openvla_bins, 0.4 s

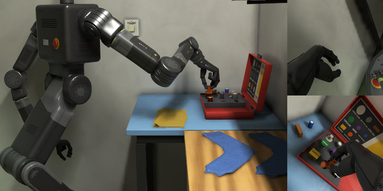R 314 -44 1926, 2 98 21, 99 -4 9, 8, tips 15 32 124, 24 55 126, 6 56 125, -10 43 56, -22 42 51. L -415 330 2175, 21 89 41, -63 45 -64, 16, tips 15 -31 124, 23 -62 125, 7 -63 125, -10 -40 66, -21 -39 59. Base. Camera 1274, -2 -98 -22

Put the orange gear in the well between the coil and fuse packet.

128 140 132 128 128 128 0 128 131 127 128 126 127 128 127 128 128 128 128 128 128 128 128 128 128 128 128 128 44 128 128 128 128 128 128 128 128 128 128 128 128 128 128 128 128 128 128
